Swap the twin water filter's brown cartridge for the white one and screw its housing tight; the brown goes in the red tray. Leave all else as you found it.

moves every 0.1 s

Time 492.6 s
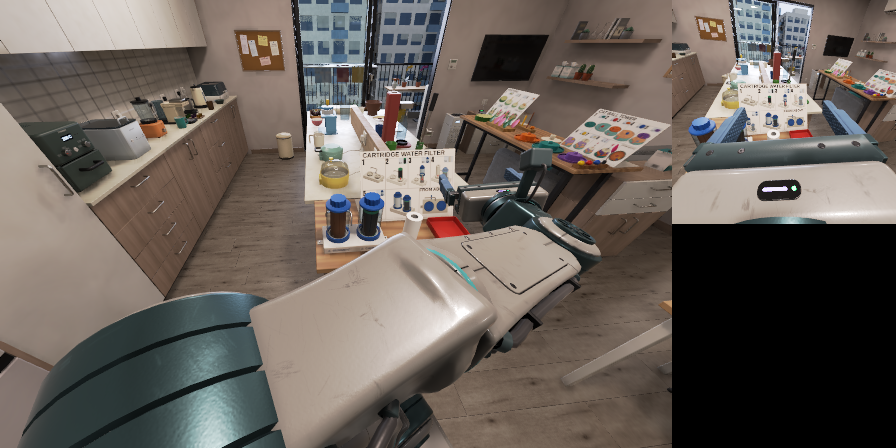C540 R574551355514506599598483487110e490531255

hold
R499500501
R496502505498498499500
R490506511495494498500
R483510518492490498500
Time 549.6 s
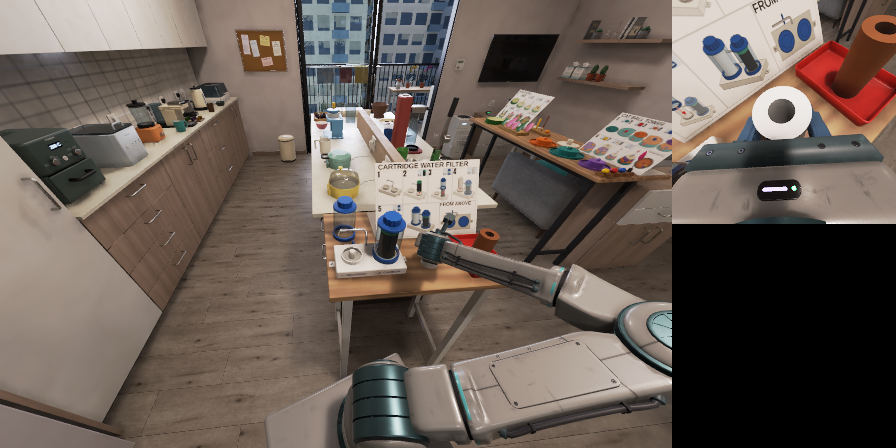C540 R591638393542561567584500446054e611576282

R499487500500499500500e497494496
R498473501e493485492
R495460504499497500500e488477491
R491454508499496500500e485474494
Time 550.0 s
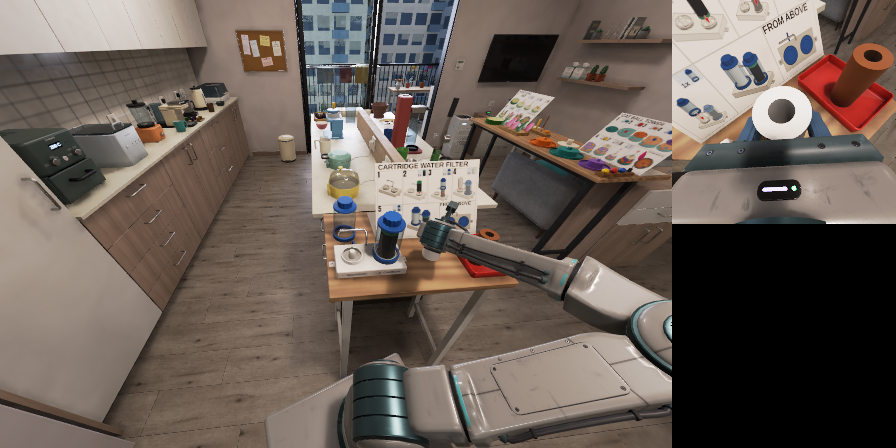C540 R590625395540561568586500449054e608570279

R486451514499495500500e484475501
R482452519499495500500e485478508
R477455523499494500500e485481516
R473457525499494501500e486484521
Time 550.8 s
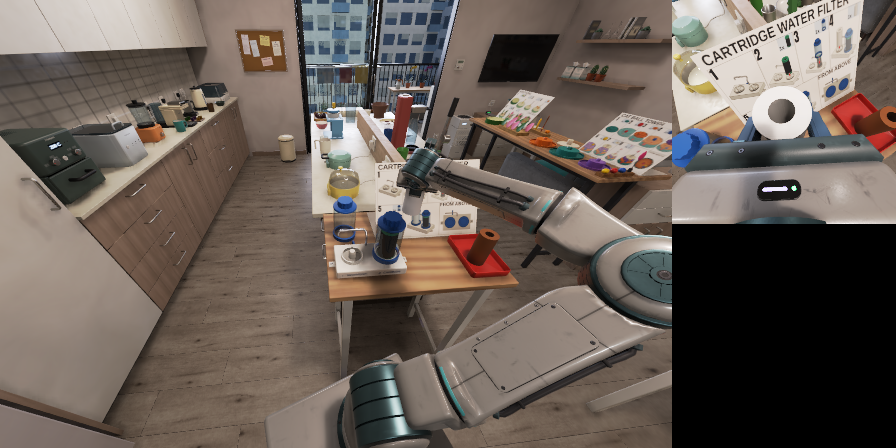C540 R566591413527564572594500465054e596555293

R453474514500490500500e486492521
R450479506500490500500e488493517
R449487496500490500500
R450495488501489500500
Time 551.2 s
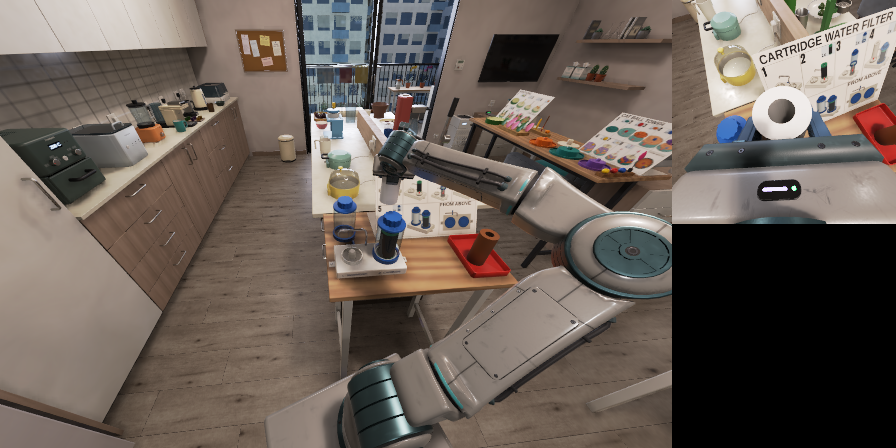C540 R545583414516564575598500480054e590552300

R452505479501489501500
R455513473501490501500e500499496
R460522470501491500500e502501496
R464530470501492500500e502502497
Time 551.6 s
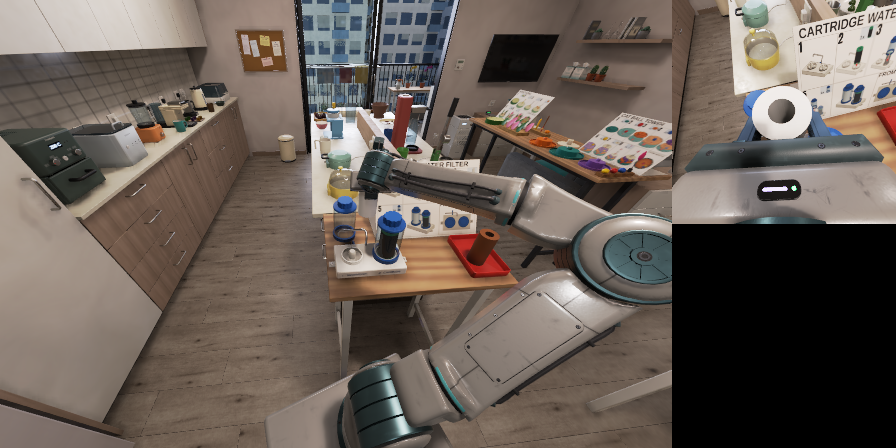C540 R527590403505562578600500493054e590551298

R471538473501493500500e503503500
R477543477501494500500e503504504
R484547484500495500500e503507509
R489546489500496500500e504509514
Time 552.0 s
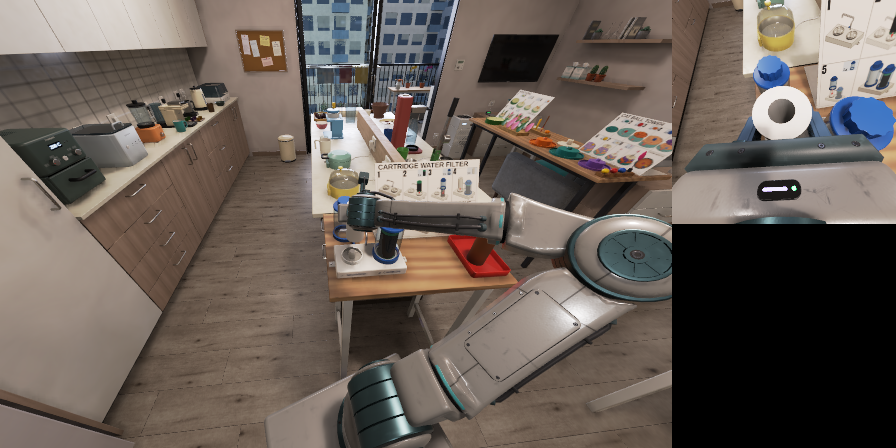C540 R518608394499561579600500501054e591552300

R494538494500497500500
R498527498500498500500
R500514499500499500500
hold
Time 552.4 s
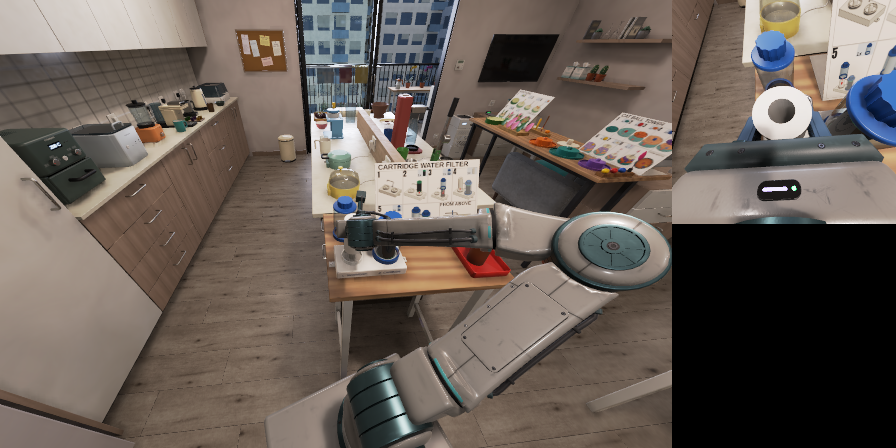C540 R517618393497561579600500504053e592555304

hold
hold
R500507501
R500515501
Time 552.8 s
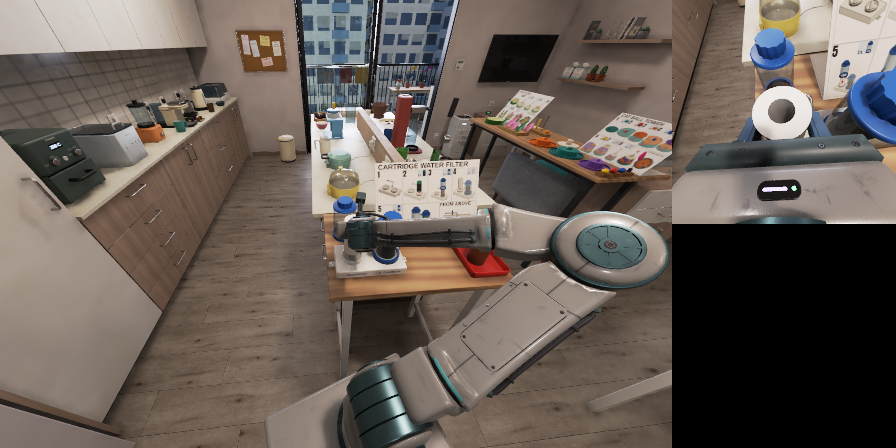C540 R517620393497561579600500504053e592556305

R500518500
R501517500
R500516500
R500515500
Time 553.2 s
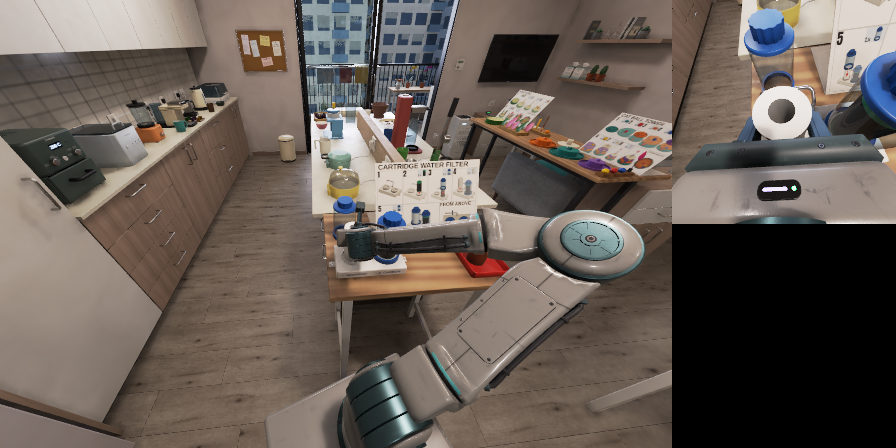C540 R517627393497561579600500504053e593558309

R500509500
hold
hold
R500500500500500500533
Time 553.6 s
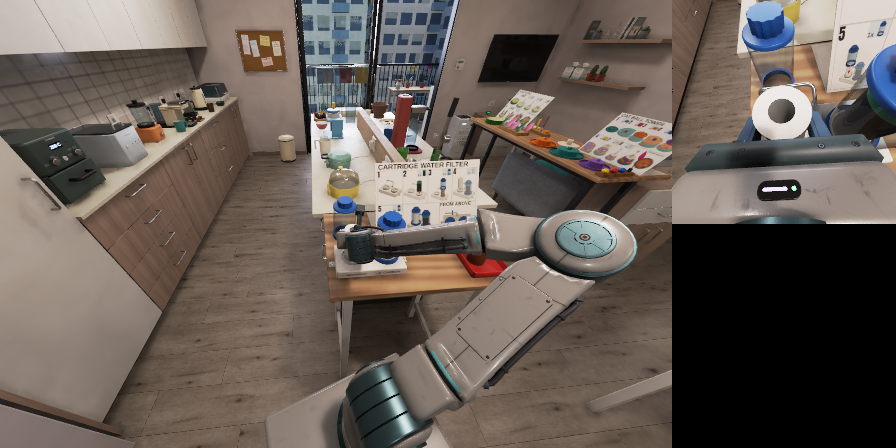C540 R517629393497561579600500504055e593560311

hold
hold
hold
R500494497
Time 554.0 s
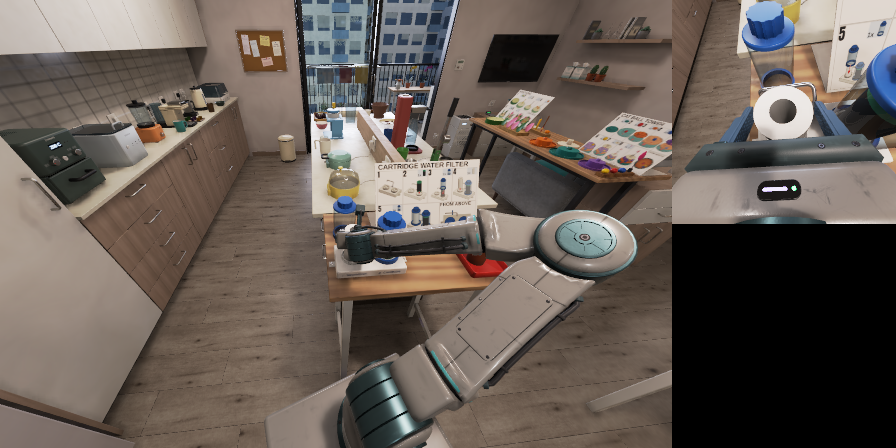C540 R517629393497561579600500504086e593560311

R500483492e501493485
R500476491499500500500
R500478494497500500500
R497482505492500500497
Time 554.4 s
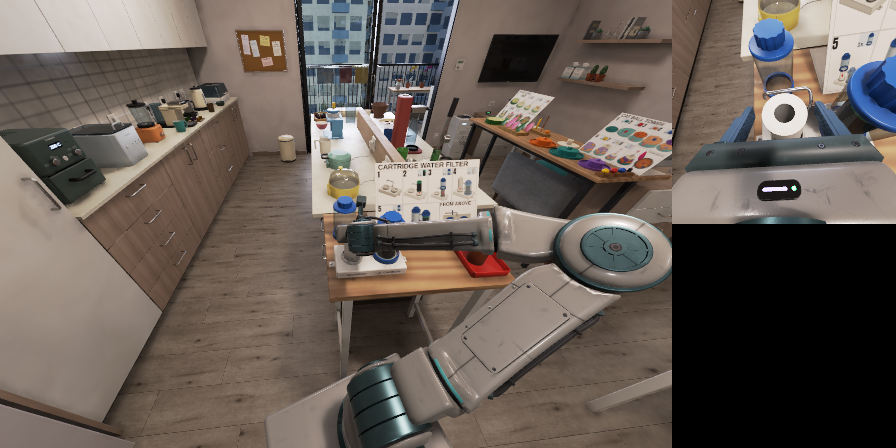C540 R517620390497563577600500504086e592555304

R494483520487501500500e484488509
R491482531483501500500e480492524
R491483535481501501500e480498534
R492484535480502501500e480504540
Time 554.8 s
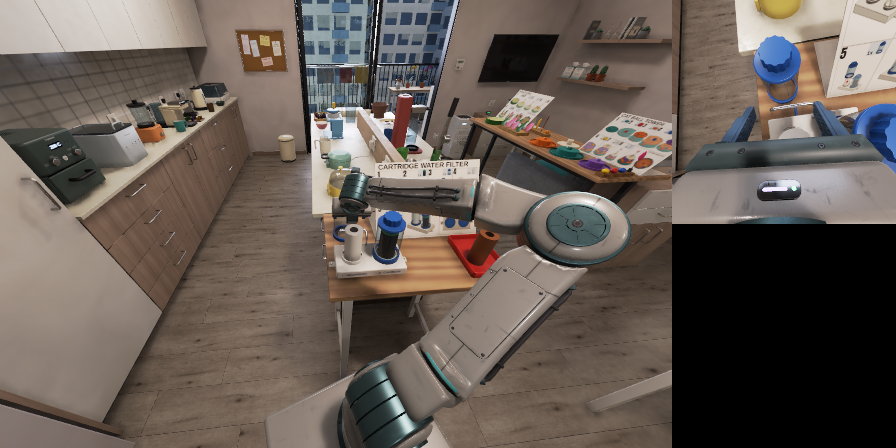C540 R514613403498580559600502502083e585552312

R494486534480502500500e479509543
R495488532481501500497e477511543
R497489530481502500500e474512543
R498491529481502500500e471514543
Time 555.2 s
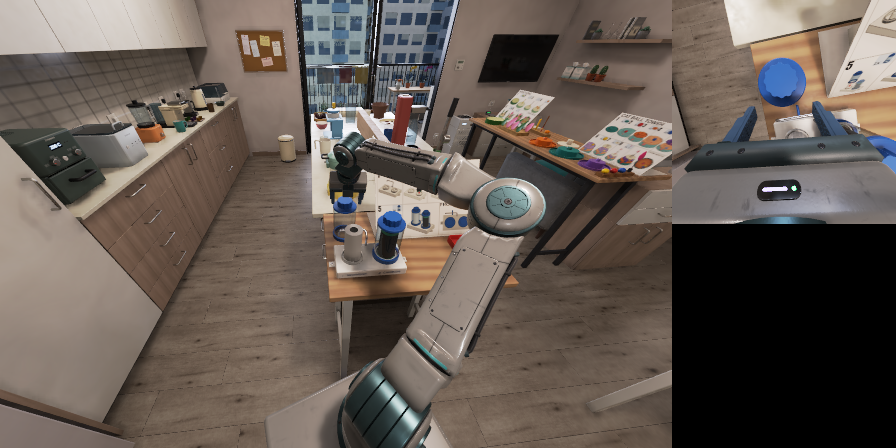C540 R512608416499594534600502499080e575557330

R498492528481502500500e466516542
R499494524482502500500e465517539
R500497518483502500500
R501500512486501500497
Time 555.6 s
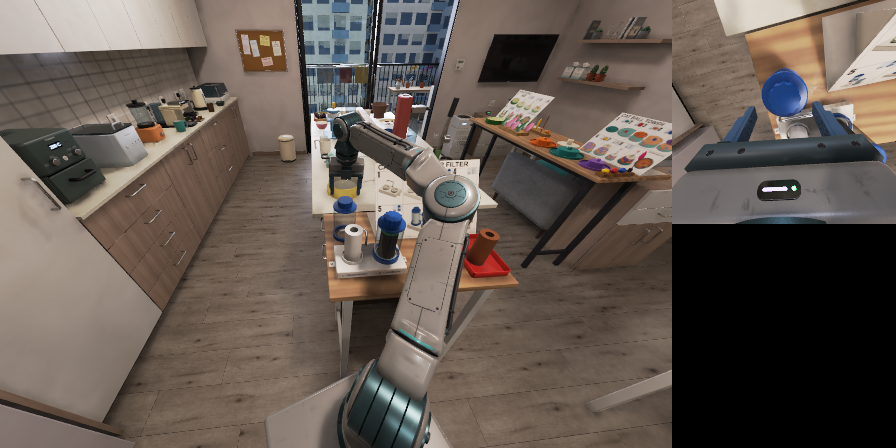C540 R511606425499600508600501497079e561564346

R501502506490501499500
R501502501494501499500
R500502500
R501501500499500500500
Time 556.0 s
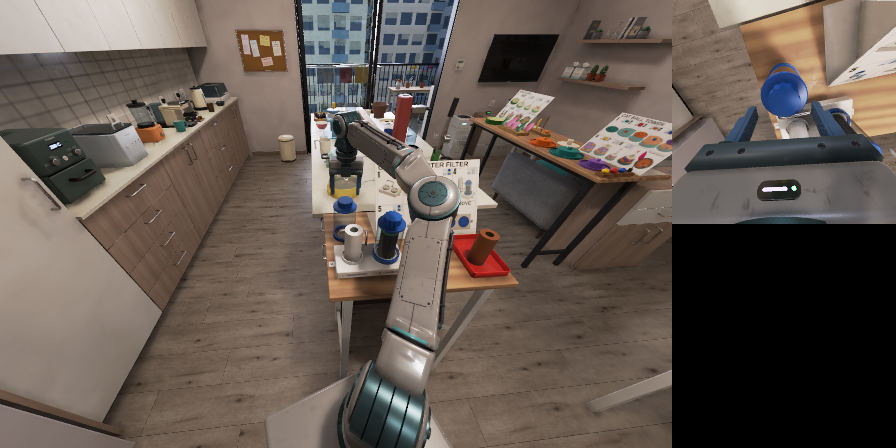C540 R511607426500600500600500496077e555567351

hold
hold
hold
R500506500500496500500
R500512500500492500500
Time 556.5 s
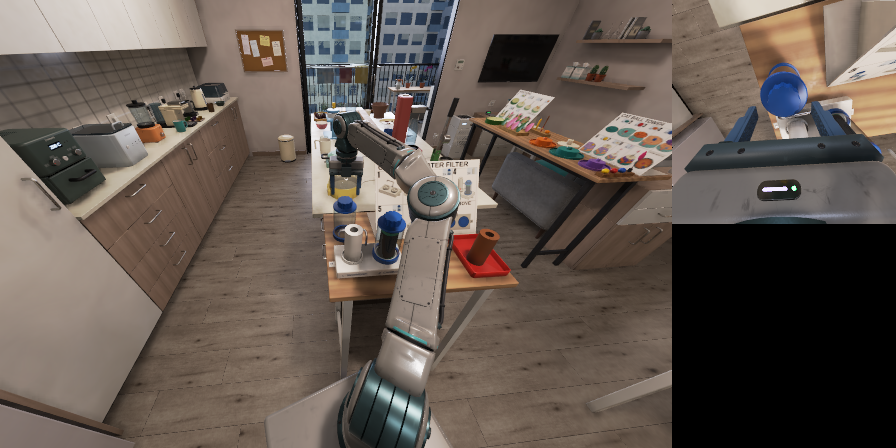C540 R511607426500600500600500499077e556567351

R500519500500490500500
R500522499500489500500
R499521499500490500500
R500517500500493500500
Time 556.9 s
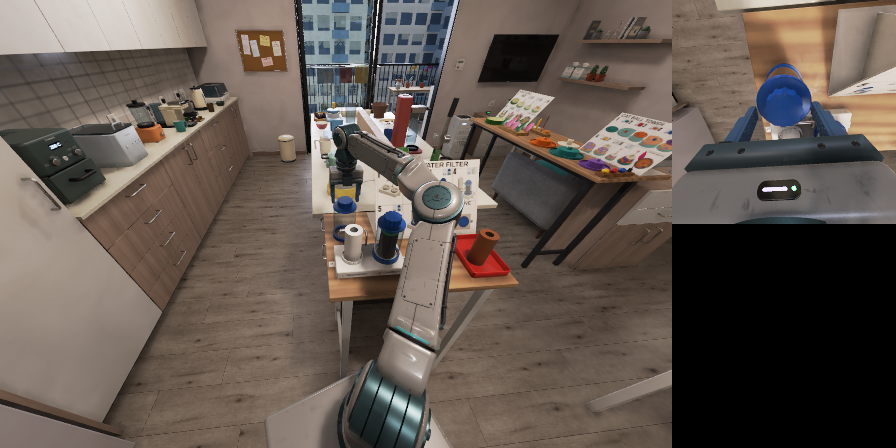C540 R511616426500600500599500514077e559570352

R500509500
hold
R500500500
R500500500500500500460
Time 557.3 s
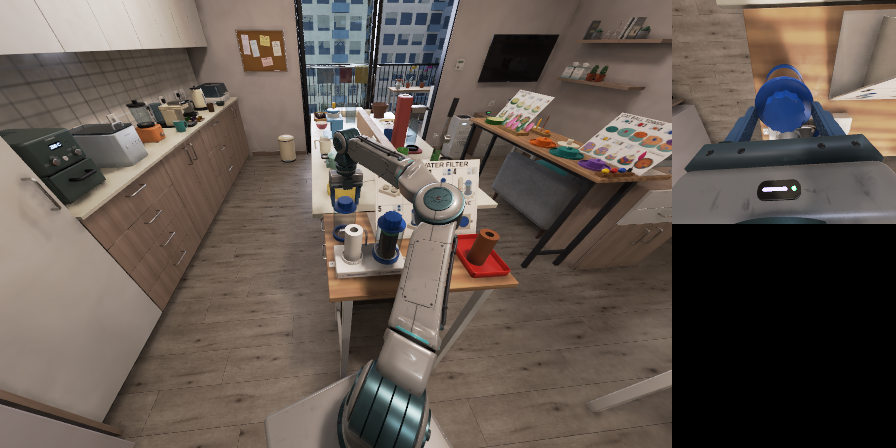C540 R511618426500600500599500516077e560571352

R500500500500500500460
R500500500500500500460
R500500500500500500490
R500500500500500500490
R500500500500500500490
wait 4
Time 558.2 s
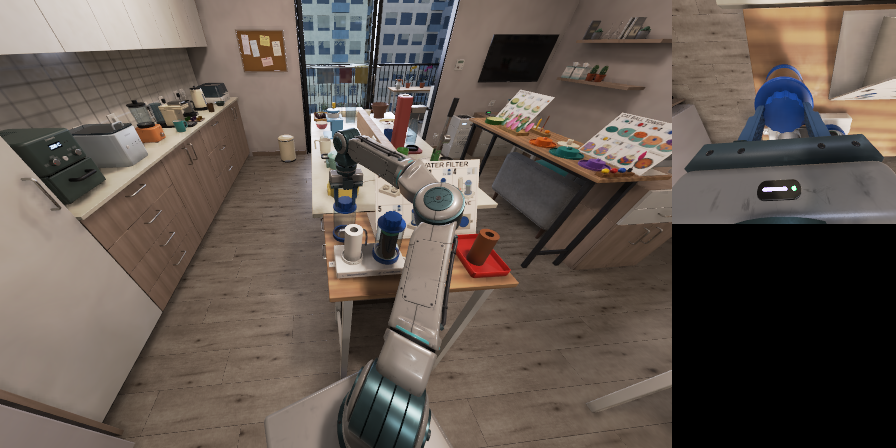C540 R511619426500600500599500516053e560571352

R500486500e497498500
R500471499e493493498
R501457496501499500500e489485495
R502448492501498499500e487481492
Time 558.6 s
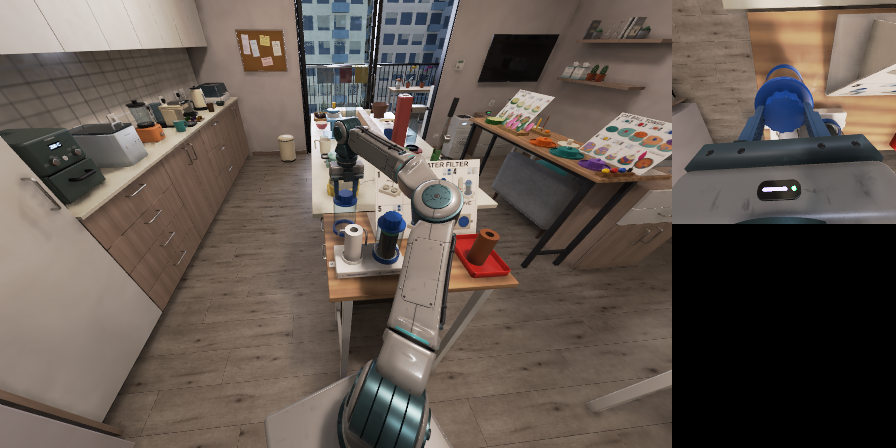C540 R511608425500600500599500517053e557568351

R505445486500498499500
R506447480500497500500
R509451472500497500500
R510456464500496500500
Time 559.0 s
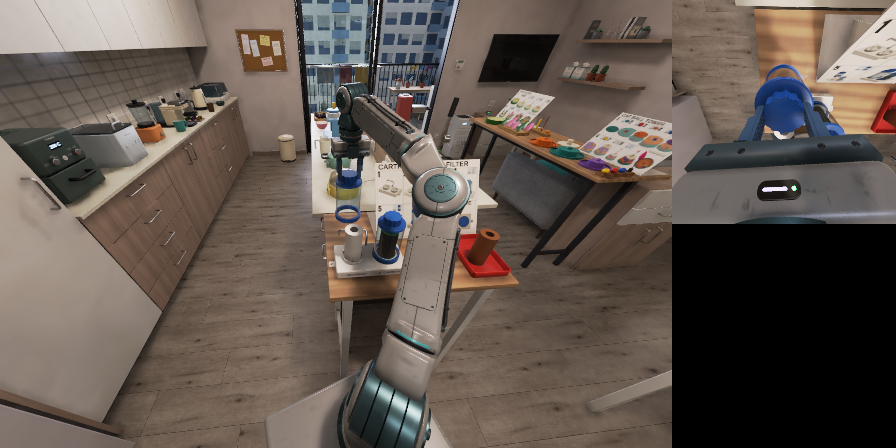C540 R514586417500600500598500521053e555558345

R509464457500496500500e519478470
R508472452500495500500e523480468
R505483450499495499500e525483465
R501492451499495499500e523486466
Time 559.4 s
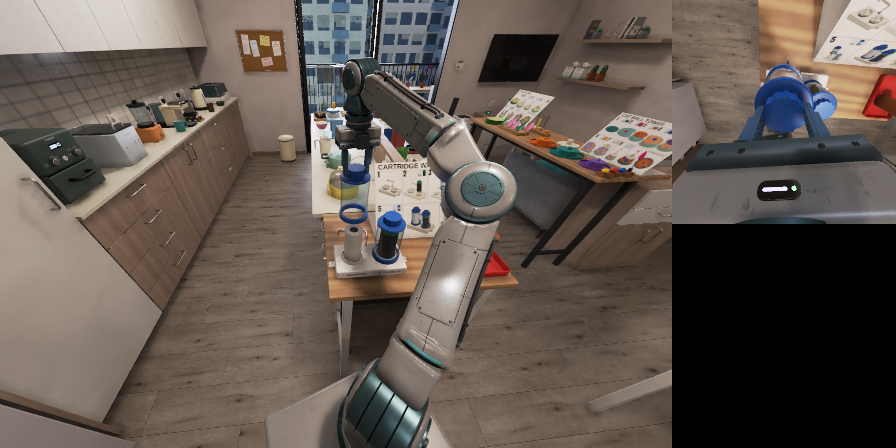C540 R517574398500600501596500527053e564550331

R499499463499496500500
R499503476500497500500
R499504489
hold
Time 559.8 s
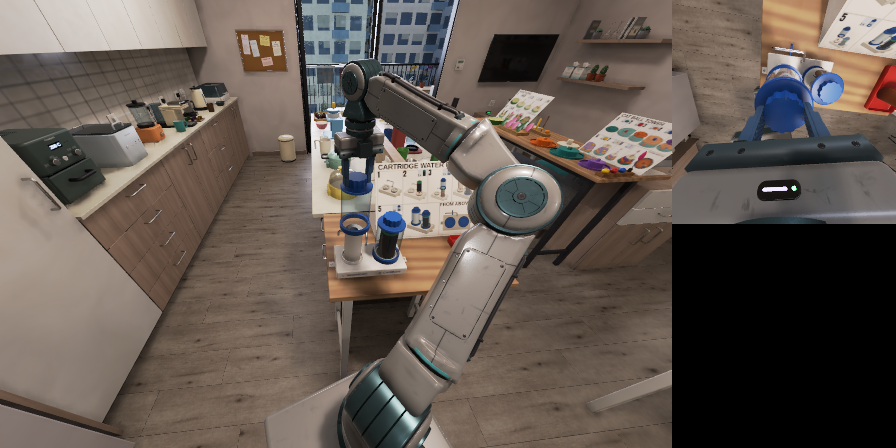C540 R517574387500600501595499532053e570547323

hold
hold
R500507500500496500500
R500515500500492500500
